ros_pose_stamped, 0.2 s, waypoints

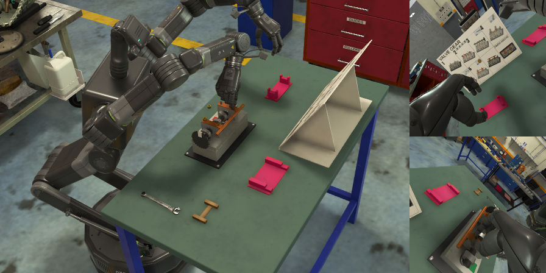R 483 19 991, 0 0 -100, -15 -99 0, 1, tips 15 35 124, 16 58 125, 7 45 63, -10 43 56, -22 42 51. L 568 283 1062, 0 0 -100, -93 37 0, 46, tips 14 -16 125, 24 -76 125, 6 -77 125, -10 -40 66, -21 -39 59. Camera 797 -1372 2119, -22 71 -67, 97 23 -7
right_pose: {position: {x: 0.4831, y: 0.0190, z: 0.9909}, orientation: {x: 0.997, y: -0.074, z: 0.001, w: 0.002}}
right_gripper: {position: 0.0012}
right_thumb: {thumb_x: 0.0152, thumb_y: 0.0351, thumb_z: 0.1241}
right_index: {index_x: 0.0163, index_y: 0.0577, index_z: 0.1248}
right_middle: {middle_x: 0.0065, middle_y: 0.0448, middle_z: 0.0627}
right_ring: {ring_x: -0.0100, ring_y: 0.0434, ring_z: 0.0558}
right_little: {little_x: -0.0217, little_y: 0.0419, little_z: 0.0511}
left_pose: {position: {x: 0.5677, y: 0.2835, z: 1.0624}, orientation: {x: -0.561, y: 0.828, z: 0.000, w: 0.000}}
left_gripper: {position: 0.0456}
left_thumb: {thumb_x: 0.0145, thumb_y: -0.0161, thumb_z: 0.1248}
left_index: {index_x: 0.0239, index_y: -0.0764, index_z: 0.1252}
left_middle: {middle_x: 0.0060, middle_y: -0.0771, middle_z: 0.1249}
left_ring: {ring_x: -0.0101, ring_y: -0.0399, ring_z: 0.0663}
left_little: {little_x: -0.0210, little_y: -0.0391, little_z: 0.0593}

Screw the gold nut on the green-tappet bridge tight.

right_pose: {position: {x: 0.4833, y: 0.0186, z: 0.9912}, orientation: {x: 0.997, y: -0.073, z: 0.002, w: 0.000}}
right_gripper: {position: 0.0000}
right_thumb: {thumb_x: 0.0172, thumb_y: 0.0401, thumb_z: 0.1221}
right_index: {index_x: 0.0163, index_y: 0.0547, index_z: 0.1238}
right_middle: {middle_x: 0.0065, middle_y: 0.0450, middle_z: 0.0634}
right_ring: {ring_x: -0.0100, ring_y: 0.0424, ring_z: 0.0568}
right_little: {little_x: -0.0210, little_y: 0.0410, little_z: 0.0521}
left_pose: {position: {x: 0.5675, y: 0.2839, z: 1.0622}, orientation: {x: -0.560, y: 0.828, z: 0.000, w: 0.000}}
left_gripper: {position: 0.0461}
left_thumb: {thumb_x: 0.0146, thumb_y: -0.0158, thumb_z: 0.1240}
left_index: {index_x: 0.0240, index_y: -0.0765, index_z: 0.1251}
left_middle: {middle_x: 0.0059, middle_y: -0.0772, middle_z: 0.1249}
left_ring: {ring_x: -0.0102, ring_y: -0.0401, ring_z: 0.0656}
left_little: {little_x: -0.0206, little_y: -0.0391, little_z: 0.0595}
